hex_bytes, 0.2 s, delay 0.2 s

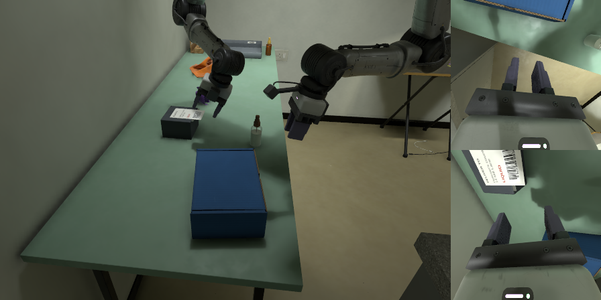R -59 412 868, -41 90 12, 90 42 -9, 62. L 178 362 631, -22 97 0, -3 0 100, 26. Base. Camera 1355, 1 56 83, 100 -1 0

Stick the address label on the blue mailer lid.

94C7DA81198B7D6843568800800800800800800B80800800800
